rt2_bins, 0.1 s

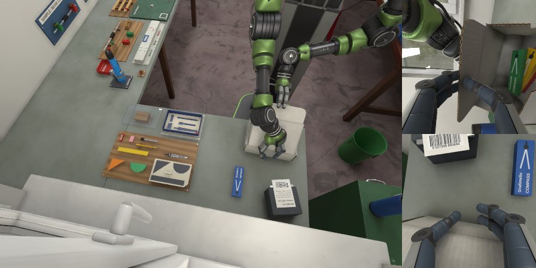R 589 51 69, 35 14 -93, 38 -92 0, 27, tips 0 -23 146, 12 21 147, -12 22 146. L 412 15 202, 98 18 -8, -8 -1 -100, 0, tips 0 -1 141, 12 -16 145, -12 -16 145. Base. Camera 1027 -81 974, -42 -20 -89, -39 92 -3

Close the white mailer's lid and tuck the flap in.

0 127 127 128 128 128 128 199 128 128 128 128 128 128 128 128 128 127 128 123 129 113 127 255 128 128 128 128 128 128 128 128 128 128 128 128
